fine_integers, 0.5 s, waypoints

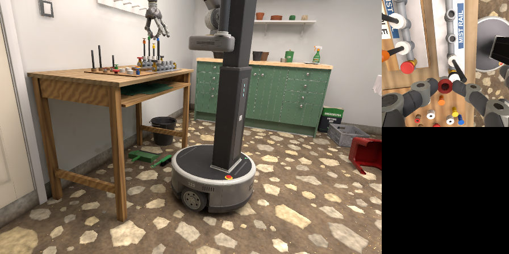R 524 25 1093, -7 0 -100, -99 -9 7, 20, tips 0 -23 175, 30 95 176, 0 20 177, -30 102 174. Base. Camera -606 1357 999, 48 -81 -32, -85 -52 5
52406,2489,109290,22805,-20930,-738,2032,0,-2326,17527,3034,9480,17618,0,2036,17729,-3034,10195,17399,0,0,0

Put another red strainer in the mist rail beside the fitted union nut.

50006,-4444,100462,21823,-21826,-750,548,0,-1731,17289,3034,9443,17585,0,1002,17366,-3034,10849,16997,14,0,0
